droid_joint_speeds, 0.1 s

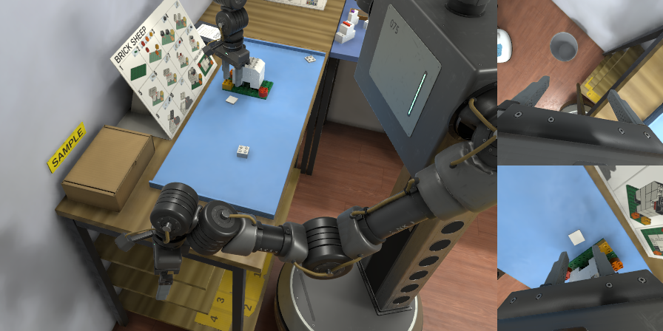R joints 91 73 -116 110 -66 -8 -90, 383 -497 94, 0 0 -100, 57 -82 0, 45. L joints 35 -6 -6 82 -14 -104 22, 642 162 112, 25 1 -97, 1 -100 -1, 110. Torso joints 804. Base. Camera 562 614 927, -14 -65 -75, -98 18 3

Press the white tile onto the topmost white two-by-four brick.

[0.02, -0.15, -0.38, -0.10, 0.41, -0.05, -0.63, 0.59, 0.00, 0.00, 0.00, 0.00, 0.00, 0.00, 0.00, 0.00, -0.001, 0.000, 0.000, 0.00]
